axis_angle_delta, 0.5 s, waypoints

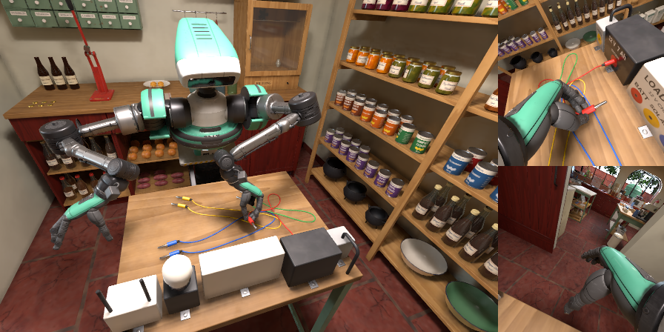R 477 -415 105, 31 -14 -94, 5 -98 17, 96, tips 15 -12 123, 21 106 124, 4 106 125, -13 107 122, -28 104 102. L 481 63 70, 34 -16 -93, 9 -97 20, 7, tips 15 -34 125, 24 -56 126, 6 -55 125, -11 -42 56, -22 -42 51. Base. Camera 980 -132 658, -77 28 -58, 30 95 5

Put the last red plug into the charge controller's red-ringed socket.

right position: 0.0 0.0 0.0; thumb: 0.0 0.0 0.0
left position: 5.2 0.5 -2.1; rotation: -0.48 0.83 -0.27 19.5; gripper: 0.0; thumb: 0.1 -1.6 -0.5; index: -0.2 0.9 -0.3; middle: 0.0 0.7 -0.4; ring: 0.0 0.0 0.0; little: 0.0 0.0 0.0
base: 0.0 0.0 0.0
